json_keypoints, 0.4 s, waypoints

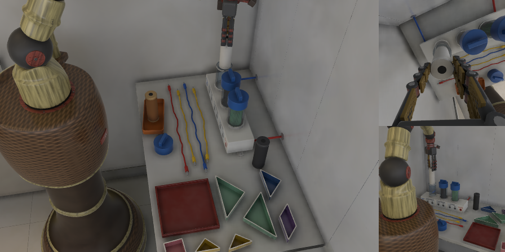R 585 464 337, 0 0 -100, 4 -100 0, 48. Camera 693 -829 1273, -13 65 -75, 98 20 0
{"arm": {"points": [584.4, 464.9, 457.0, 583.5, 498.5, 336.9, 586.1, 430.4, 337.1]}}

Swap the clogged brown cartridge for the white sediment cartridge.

{"arm": {"points": [582.9, 463.7, 401.3, 582.4, 492.2, 281.3, 584.5, 434.5, 281.4]}}
